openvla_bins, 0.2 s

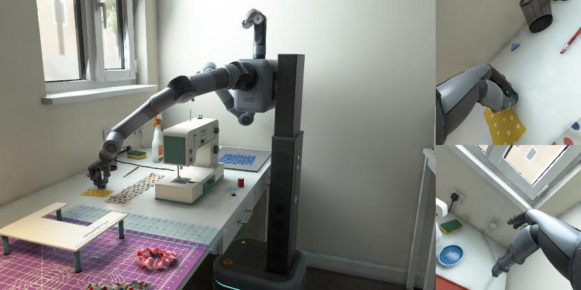R -198 -289 2091, -29 90 32, -90 -37 24, 96, tips 17 -13 122, 29 106 123, 6 107 125, -18 107 121. L -504 169 1549, 0 98 22, 87 11 -49, 5, tips 17 -36 123, 25 -58 125, 6 -56 125, -13 -42 58. Base. Camera 549, 1 -97 -23

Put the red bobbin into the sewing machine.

128 128 128 128 128 128 255 128 128 128 128 128 128 128 128 128 128 128 128 130 124 134 128 128 128 0 128 128 128 128 128 128 128 128 128 128 128 128 128 128 128
